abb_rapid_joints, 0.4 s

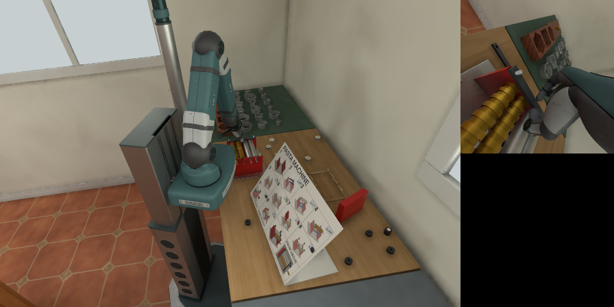R joints -83 24 141 -26 -37, 118 419 108, 38 11 -92, -38 92 -5, 11, tips 18 28 107, 18 63 108, 6 45 63. Torso joints 727. Base. Camera 363 -617 865, -23 75 -62, 97 24 -8
MoveAbsJ [-83.2,24.2,141.1,-25.7,-37.3], vmax, fine, tool0;
g_MoveTo 10.8;
Set_thumb [17.6,28.3,106.8];
Set_index [18.0,63.1,107.8];
Set_middle [6.3,45.2,63.4];
Set_torso [726.8];
Set_base [0.0,0.0,0.0];

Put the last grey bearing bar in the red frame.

MoveAbsJ [-83.2,22.1,141.4,-23.9,-37.3], vmax, fine, tool0;
g_MoveTo 12.2;
Set_thumb [17.6,28.4,106.8];
Set_index [17.3,66.3,107.9];
Set_middle [6.3,43.5,73.0];
